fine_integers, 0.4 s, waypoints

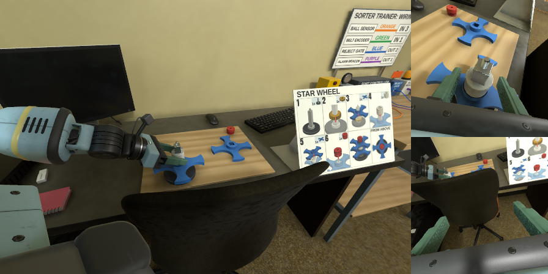R 405 -133 276, 43 79 -44, 88 -47 1, 110. L 467 423 90, 82 -23 -53, -28 -96 0, 62. Base. Head 44 32. Camera 223 63 429, 61 59 -53, 70 -71 0
40484,-13252,27608,-19629,-11776,-12274,11000,46703,42332,9047,26062,-3670,14516,6205,0,0,0,7743,5609

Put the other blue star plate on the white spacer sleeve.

40478,-13262,27603,-19629,-11774,-12275,11000,46752,42445,9176,26055,-3658,14538,6205,-5,2,2,7740,5609
